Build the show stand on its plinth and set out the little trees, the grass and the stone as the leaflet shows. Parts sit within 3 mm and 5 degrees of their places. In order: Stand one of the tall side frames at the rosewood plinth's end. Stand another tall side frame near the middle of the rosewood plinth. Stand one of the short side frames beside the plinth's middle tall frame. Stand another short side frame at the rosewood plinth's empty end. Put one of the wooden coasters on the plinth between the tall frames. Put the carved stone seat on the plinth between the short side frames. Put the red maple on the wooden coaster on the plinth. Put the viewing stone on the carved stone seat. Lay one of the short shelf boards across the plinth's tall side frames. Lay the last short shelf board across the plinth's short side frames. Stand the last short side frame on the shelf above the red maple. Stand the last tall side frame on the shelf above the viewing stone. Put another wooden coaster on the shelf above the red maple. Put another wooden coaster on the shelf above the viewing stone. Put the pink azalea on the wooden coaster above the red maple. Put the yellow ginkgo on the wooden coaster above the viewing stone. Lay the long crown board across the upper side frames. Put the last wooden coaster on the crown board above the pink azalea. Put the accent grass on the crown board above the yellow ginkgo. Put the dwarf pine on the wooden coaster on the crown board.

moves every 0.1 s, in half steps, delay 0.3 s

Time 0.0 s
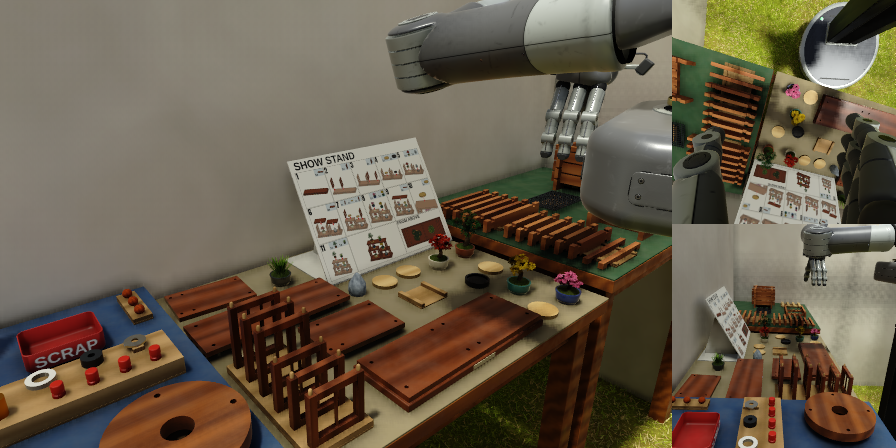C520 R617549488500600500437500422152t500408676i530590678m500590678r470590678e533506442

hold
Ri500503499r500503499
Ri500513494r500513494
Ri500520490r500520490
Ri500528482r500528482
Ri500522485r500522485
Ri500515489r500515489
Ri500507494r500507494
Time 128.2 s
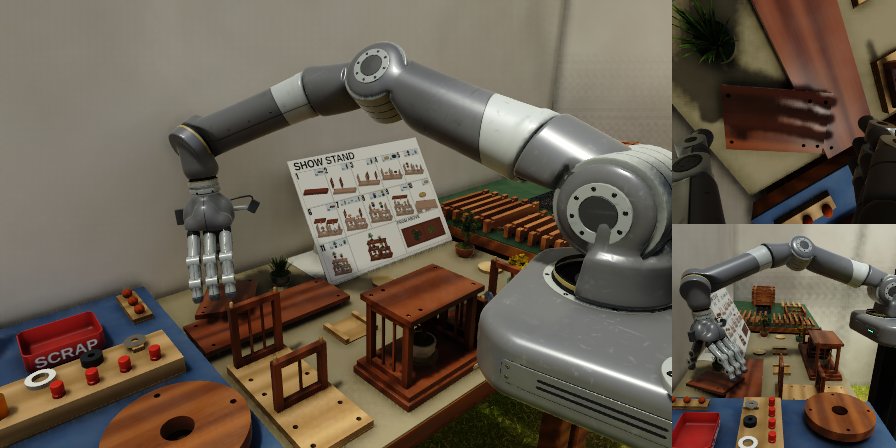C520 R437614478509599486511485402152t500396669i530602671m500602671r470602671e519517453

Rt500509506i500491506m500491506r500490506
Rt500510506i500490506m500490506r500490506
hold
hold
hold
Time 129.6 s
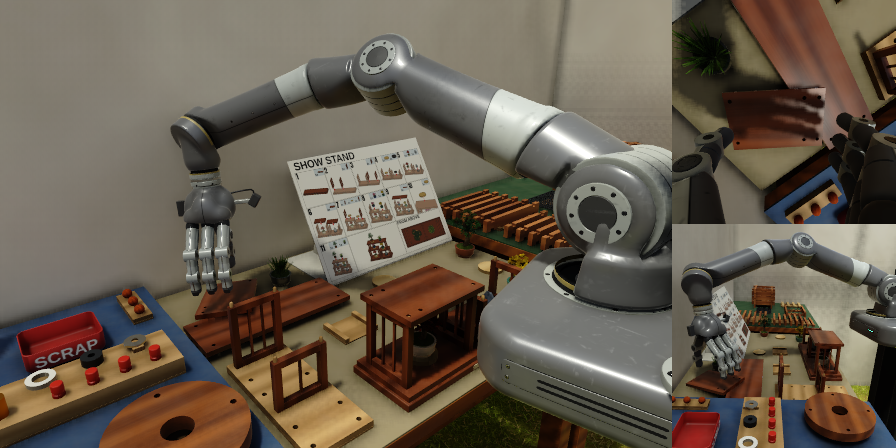C520 R438609479507599487491487401130t500422676i530576678m500575678r470574678e521513453

R503476505506558496500t500501500i500497500
R502480507506558496500t500499500i500499500m500499500r500499500
R503488505506558496500t500505501i500497500m500496500r500496500
R503496505506558494500t500501500i500499500m500499500r500499500e499494496
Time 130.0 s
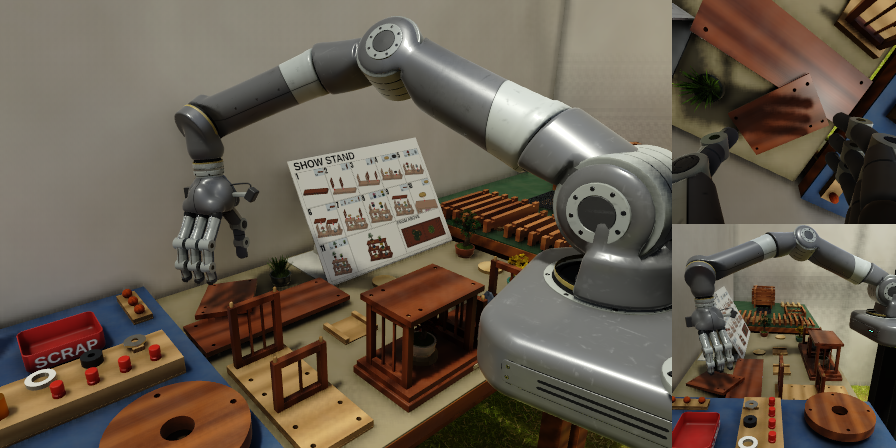C520 R438603480504599490450493414124t500425676i530572678m500572678r470572678e523507452

R503506505504558493500t500506501i500497501m500497501r500497501
R503516509503558492500t500500499i500501500m500501500r500501500
R502522507503556492500m500501500r500501500
R503524505502552494500
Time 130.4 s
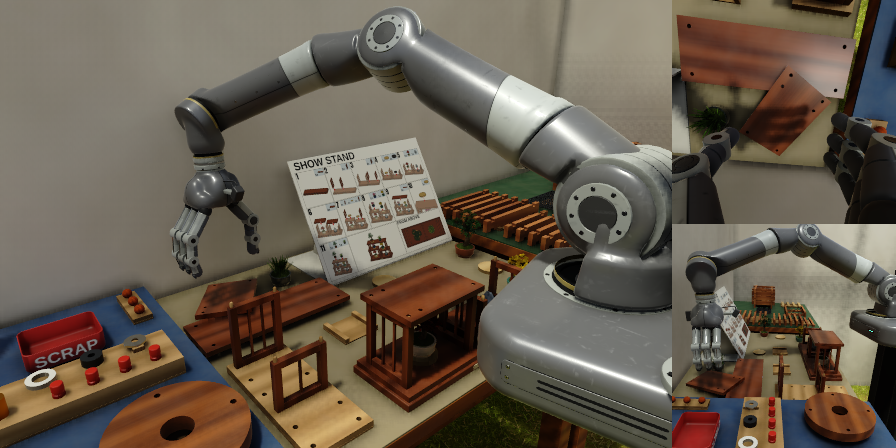C520 R439602482504600492417499444119t500427676i530570678m500570678r470570678e523505451

R502526507502546494500
R503532505501532496500t500499500
R499536502501518498500
R500528500500510500500
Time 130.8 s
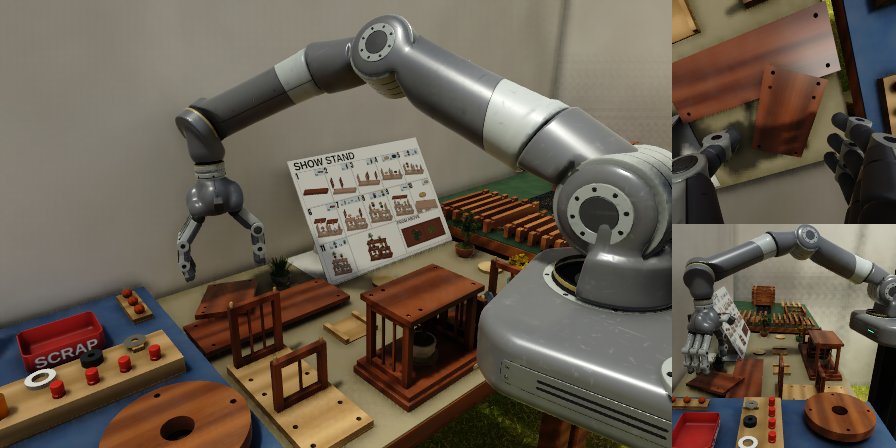C520 R439608484506599492402505481120t500427676i530571678m500570678r470570678e520509450

R500516500
R502510501500500500500
hold
R500502500
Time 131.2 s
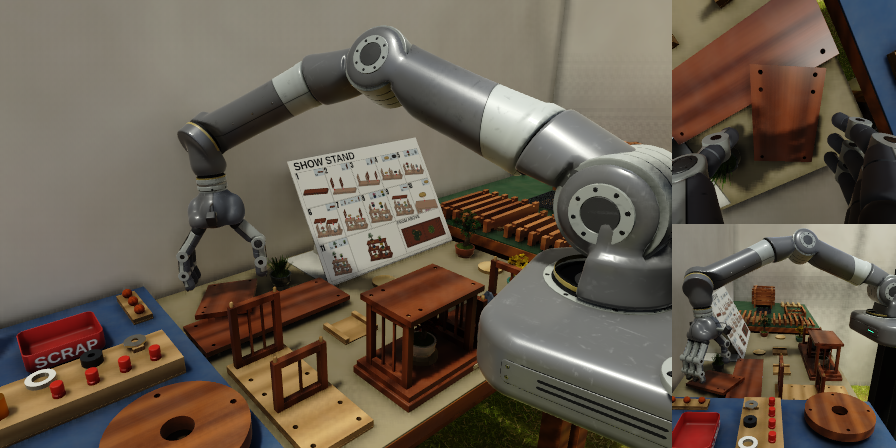C520 R439614484506599491401506491121t500427676i530571678m500571678r470571678e519512450

hold
hold
R498514499
R498530499502498501500
R500540500
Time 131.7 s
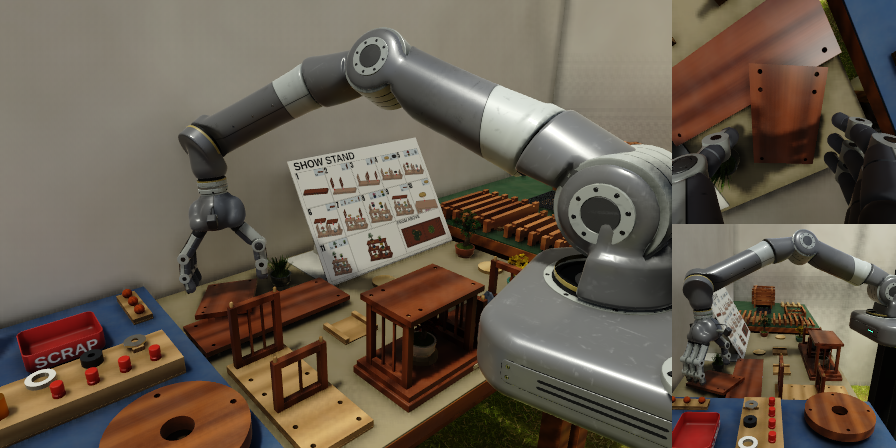C520 R439615484507599491401506491121t500426676i530571678m500571678r470571678e519512451

R500540500
R500532500
R500518500
R500506500
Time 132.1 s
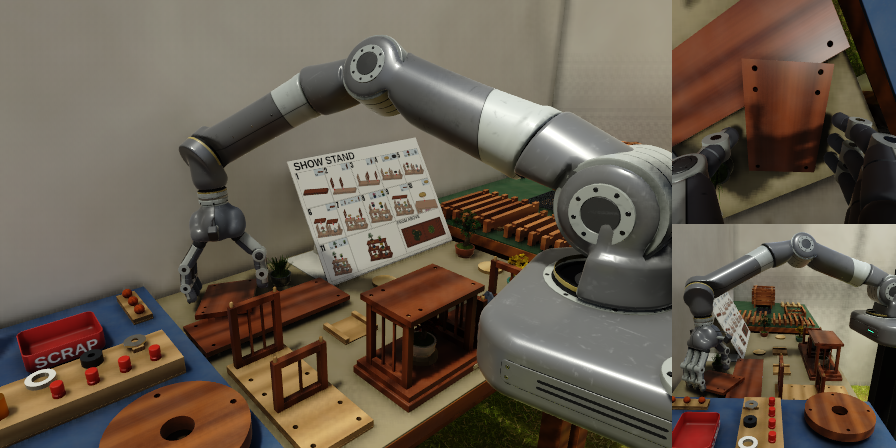C520 R439622484507599492401506490121t500427676i530571678m500571678r470571678e518516451

hold
Rr500502500
hold
Rt500505500i500496500m500496500r500496500
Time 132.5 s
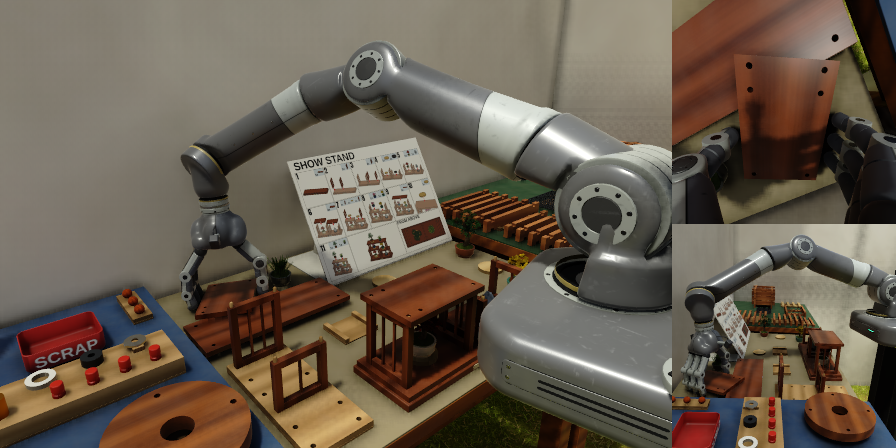C520 R439624484506600492401505490121t500427676i530571678m500571678r470570678e518517452

Rt500513500i500489500m500489500r500489500
Ri500489500m500488500
Rt500501501i500501500m500501500r500498501
Rt500507502i500499501m500499501r500496502
Rt500518501i500493501m500493501r500491501
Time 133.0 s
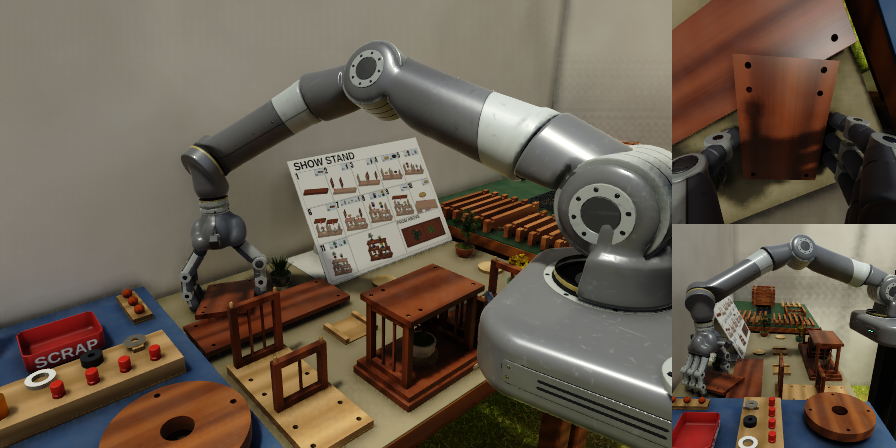C520 R439624484505600492401505490107t500434676i530564678m500564678r470566677e518517452

Rt500525500i500488501m500488501r500487501
Rr500486500
R504500499t500525498i500485500m500484500r500483500
R504490499
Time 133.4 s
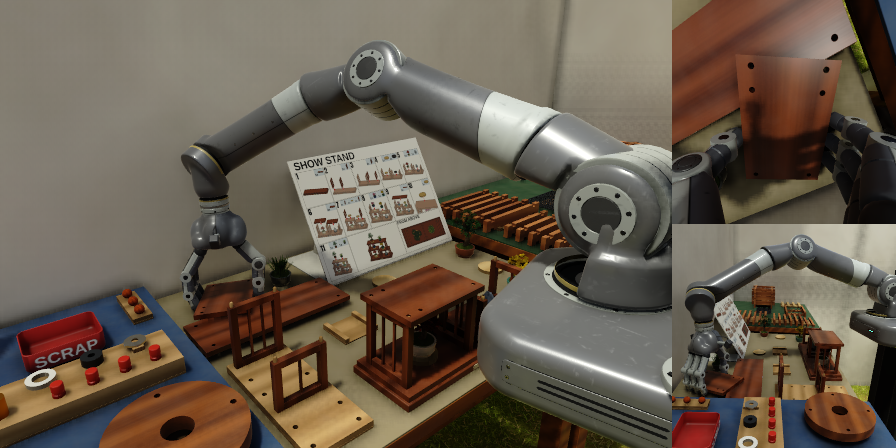C520 R439624484505600492401505490105t500437677i530565679m500565679r470565678e518517452

R502480501i500485500m500484500
R500470500
R500468500
R500474500
R500482500
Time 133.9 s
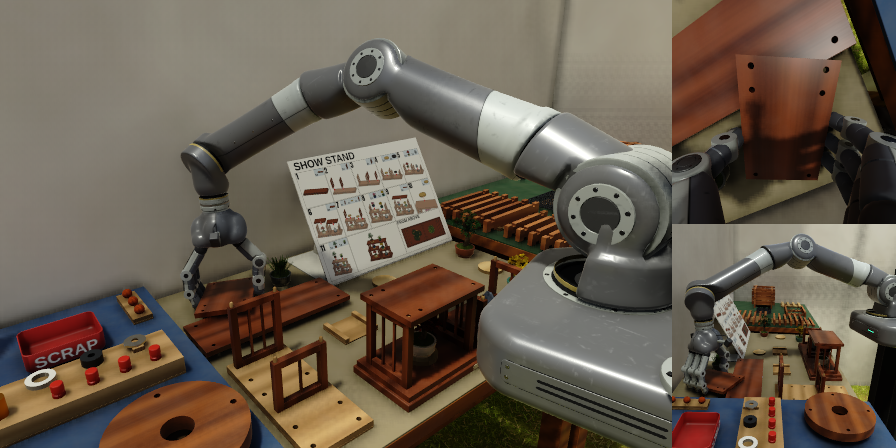C520 R439622484506599492401505490104t500436676i530564678m500564678r470564678e518515451

hold
hold
hold
R500486500
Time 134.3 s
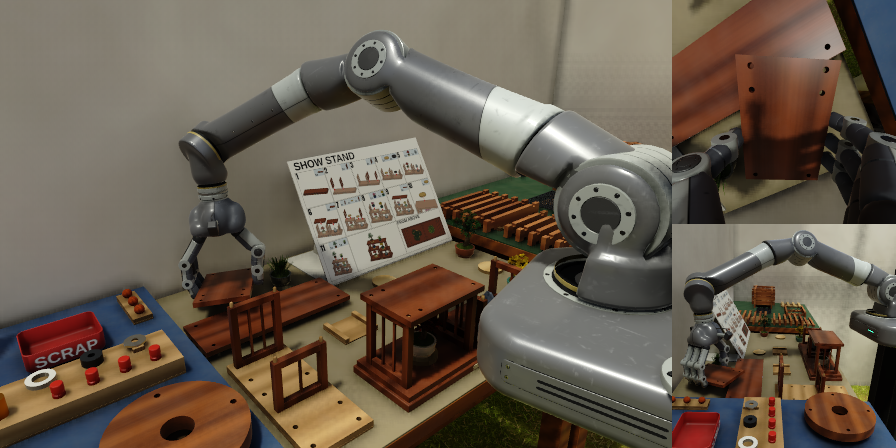C520 R439617484506599492401506490104t500436676i530563678m500563678r470564678e518513450

R500472500
R500460500
R501458498e508486503
R500466500t500524499i500487500m500486500r500486501e508488501
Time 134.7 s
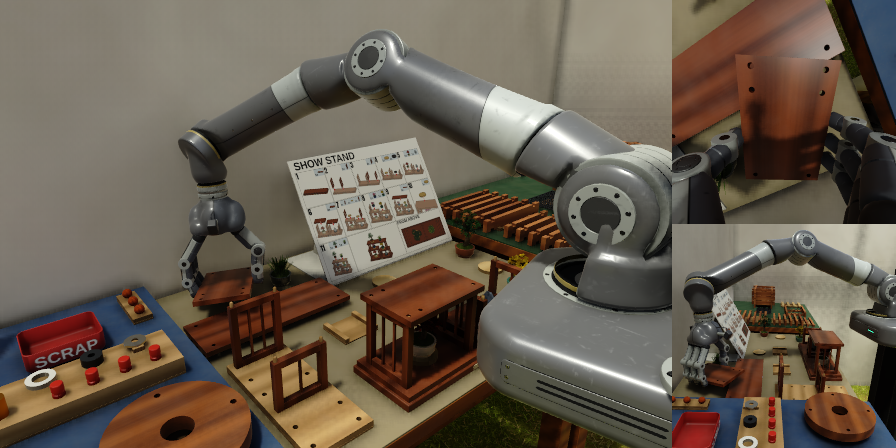C520 R439615484506599492401506490104t500436676i530563678m500563678r470564678e519511450

R502480501
R501492498498500499500
hold
hold
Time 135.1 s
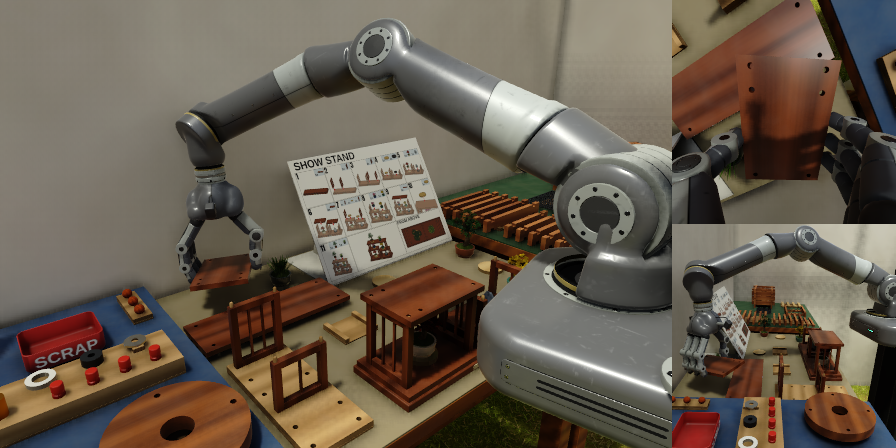C520 R439607484506599492401505490104t500436676i530563678m500563678r470564678e520508450

R500498500 B499500500
B490500500
B475500500
B462500500
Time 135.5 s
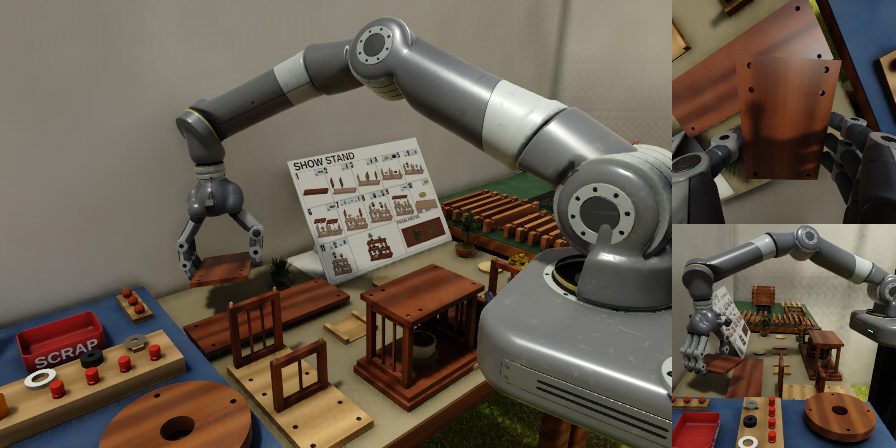C520 R439607484507599491401506490104t500436676i530563678m500563678r470563678e520508450

B457500500
B461500500
B474500500
B489500500
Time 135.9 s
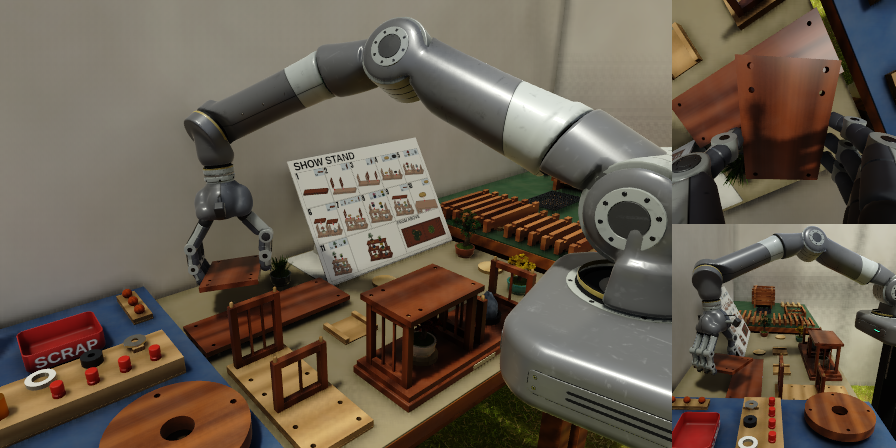C520 R449607476507599491401506490104t500436676i530563678m500563678r470563678e531508440

hold
hold
hold
hold
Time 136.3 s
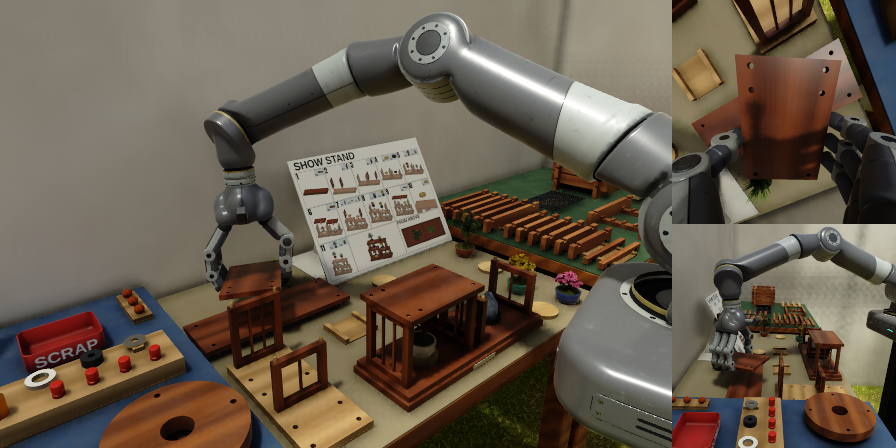C520 R456607470506599492401505490104t500436676i530563678m500563678r470563678e537508436

hold
hold
hold
R507490498500508500500
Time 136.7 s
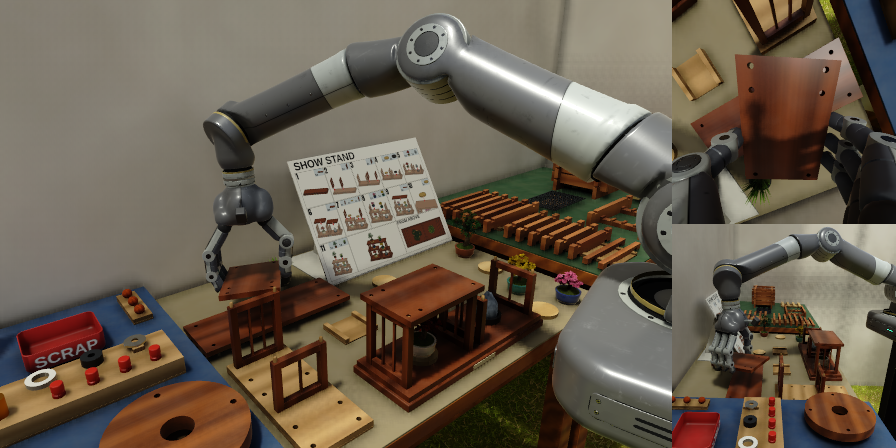C520 R456607470507599491401506490104t500436676i530563678m500563678r470563678e537508436

R515478499500518500500
R528460497502530501500
R537450496502540501500
R546440496502548501500
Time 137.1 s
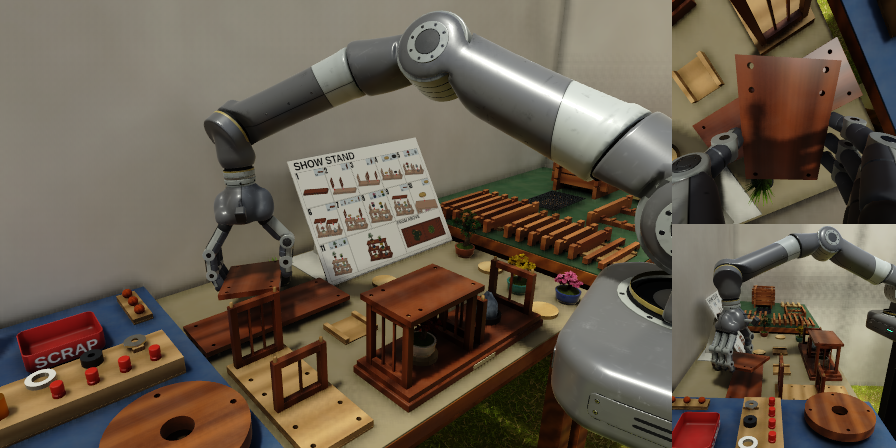C520 R457605470506599491400506496104t500436676i530563678m500563678r470563678e538506436

R551438494500556500500
R553452492500560500500
R553472492500558500500
R551486494500558500500
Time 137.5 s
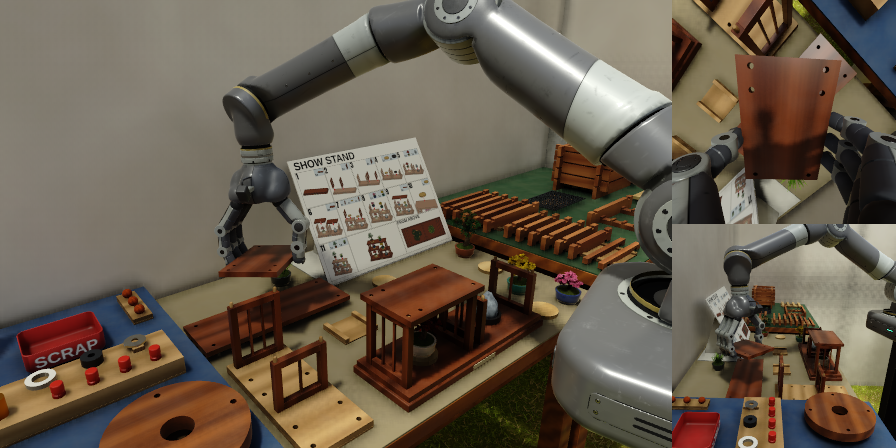C520 R467593469502600492406505533104t500436676i530563678m500563678r470563678e549491433

R553490494503560499500
R553490492503560499500
R551490492501558498500e535462476
R551490494501558498500
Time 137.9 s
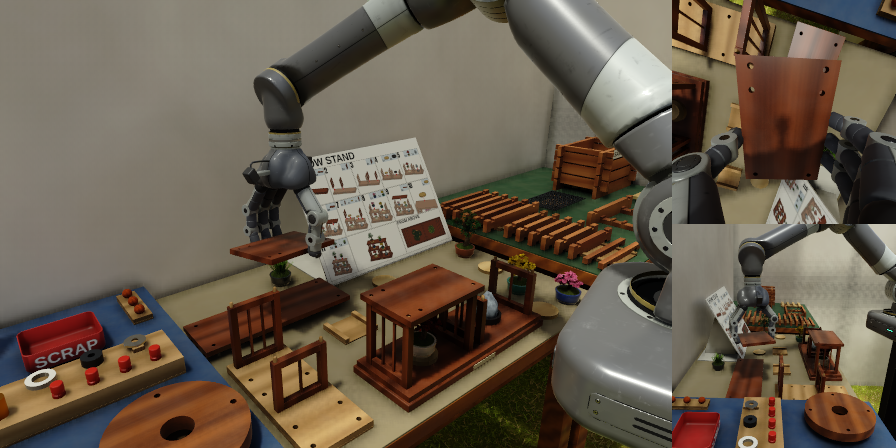C520 R478589467498600493430504571104t500436676i530563678m500563678r470563678e558479428

R551490494501558498500
R551490492501558498500
R553490492501560498500
R553490494501560498500
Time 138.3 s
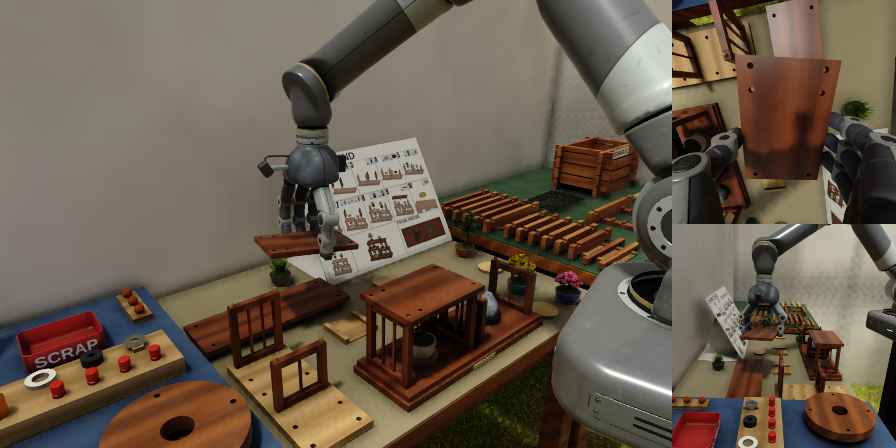C520 R490587466496600496469503595104t500436676i530563678m500563678r470563678e565470422

R551490494501558498500
R551490492501558496500
R551490492501558496500
R551490494501558498500
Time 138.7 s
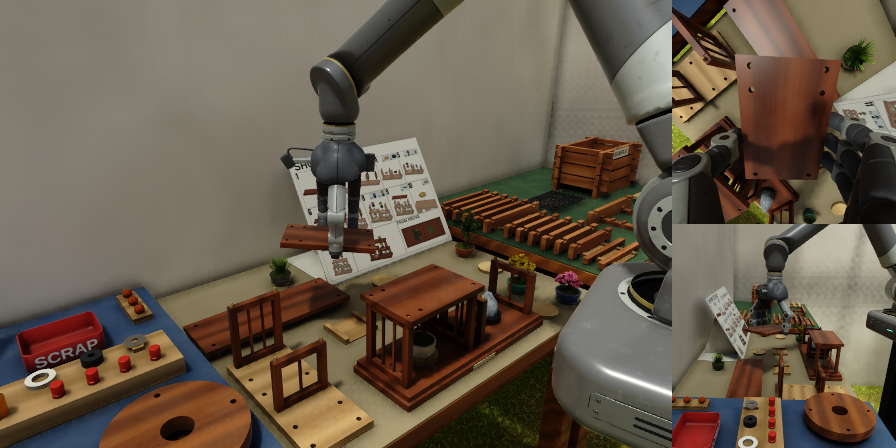C520 R501585464496600498515502599104t500436676i530563678m500563678r470563678e570464414

R551490494501558498500
R551492494499558497500
R551492492499558496500
R553492494499560496500
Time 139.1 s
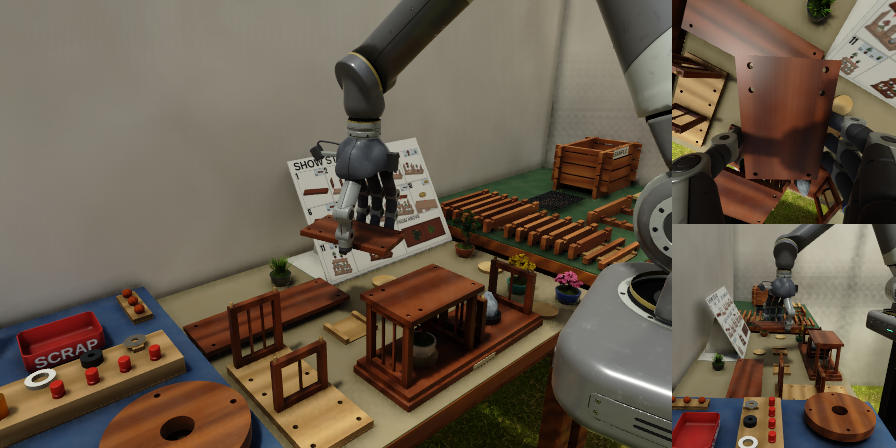C520 R512583463497600501557501582104t500436676i530563678m500563678r470563678e574459406

R553494494499560497500
R551498494499558497500
R551500494499558497500
R551502494499558497500
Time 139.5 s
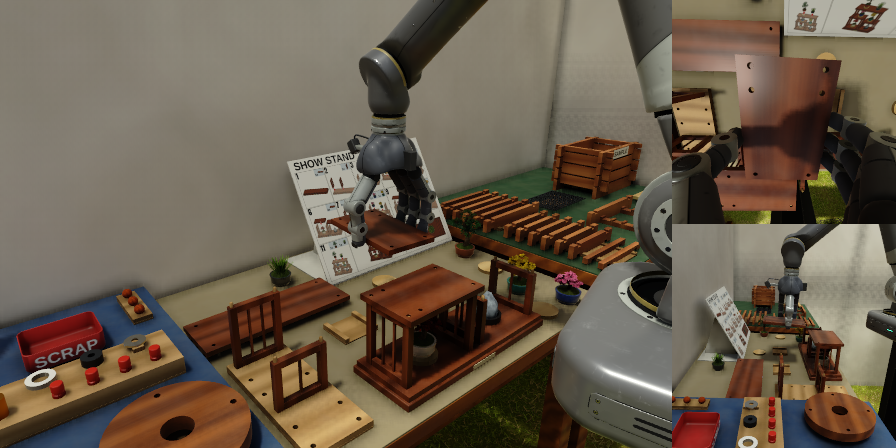C520 R524582461499600501588500548104t500436676i530563678m500563678r470563678e577456400

R551502494497558497500
R551500494497558497500
R553500494499558497500t500523499i500488500m500487500r500487500
R553502494498558499500
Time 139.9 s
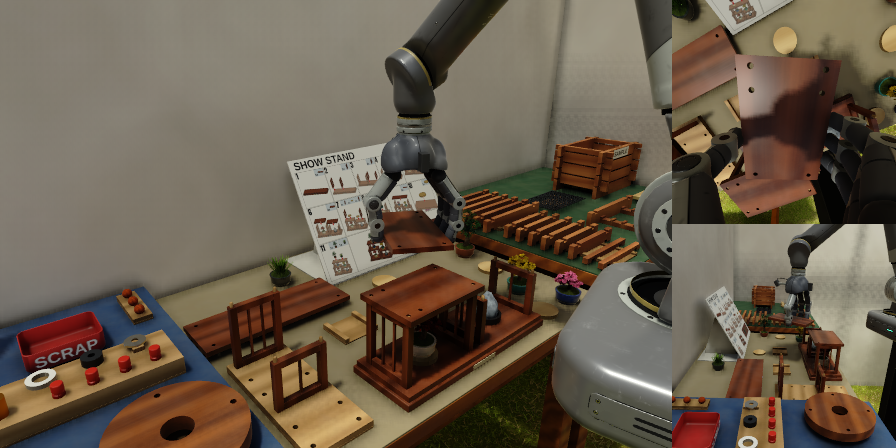C520 R535582460501600499600499504104t500436676i530563678m500563678r470563678e581454396

R553504494498560499500
R553506494496560499500
R551506494496558499500
R546508494499554497500
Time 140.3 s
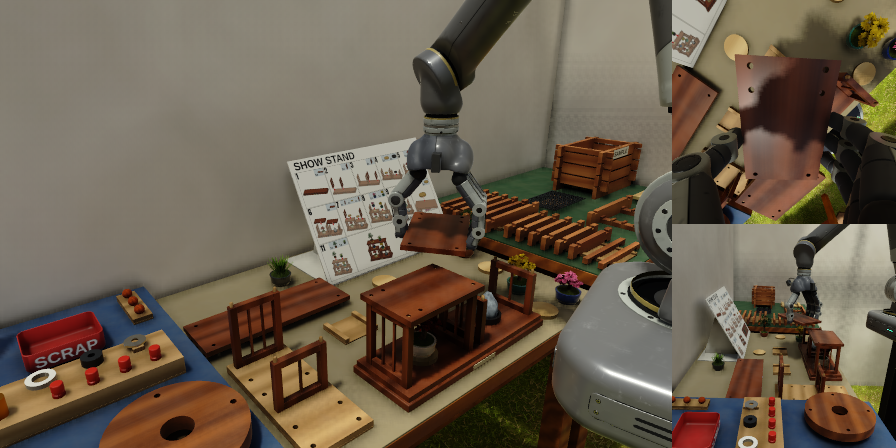C520 R547583459500600497591499459104t500436676i530563678m500563678r470563678e584453393

R542514495499546497500
R527528496500530500500
R513540498500514500500
R504534499e494506523
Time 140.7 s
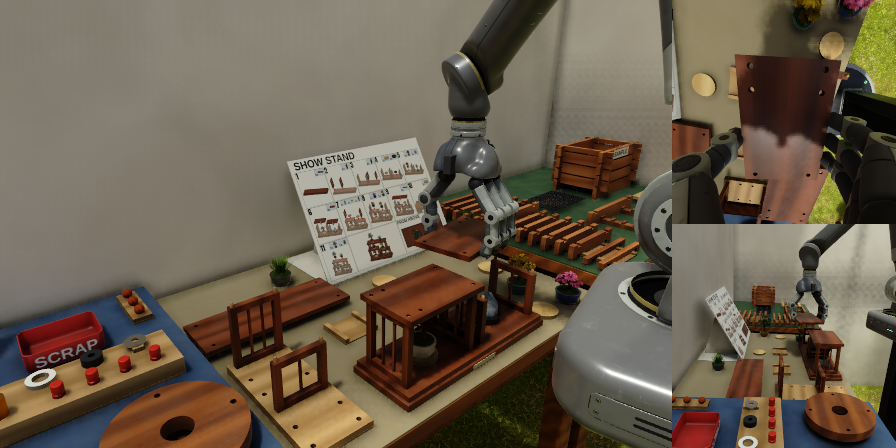C520 R557585457499600496567497426104t500436676i530563678m500563678r470563678e587452391

R502520501
R502510501
hold
R498502499500500500500
